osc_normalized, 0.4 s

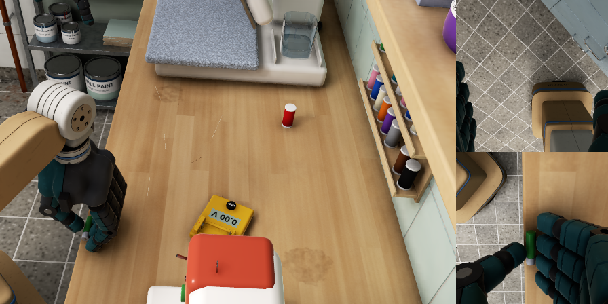R 279 -416 28, 1 -2 -100, 70 -71 2, 12, tips 0 -21 180, 43 16 183, 14 16 183, -14 16 183, -43 16 183. L 654 241 60, 0 0 -100, 0 -100 0, 156, tips 0 97 180, 43 -93 183, 14 -93 183, -14 -93 183, -43 -93 183. Camera 27 -959 782, 54 47 -70, 71 -70 8

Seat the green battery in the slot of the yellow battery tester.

[-0.014, 0.018, -0.027, -0.186, -0.195, 0.001, 0.84, 0.000, 0.000, 0.000, 0.000, 0.000, 0.000, 0.000, 0.000, 0.000, 0.000, 0.000, 0.000, 0.000, 0.000, 0.000, -0.003, 0.003, 0.002, 0.000, 0.000, 0.000, -1.00, 0.000, 0.000, 0.000, 0.000, 0.000, 0.000, 0.000, 0.000, 0.000, 0.000, 0.000, 0.000, 0.000, 0.000, 0.000]
